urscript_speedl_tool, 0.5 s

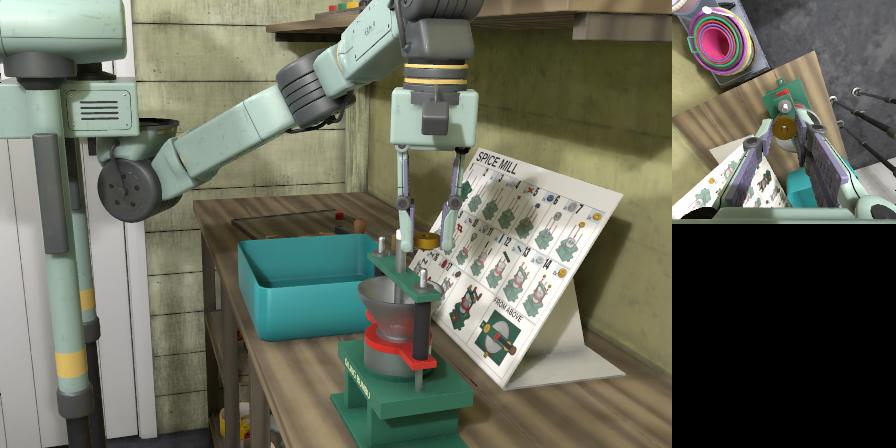R 99 189 694, 0 100 0, -99 0 12, 27. Base. Camera 448, 0 25 97, 100 -1 0

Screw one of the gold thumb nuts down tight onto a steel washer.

speedl(in_tool([0.019, 0.000, 0.015, 0.00, 0.00, 0.00]), a=5)
rq_move(218)
set_base([0.000, 0.000, 0.000])
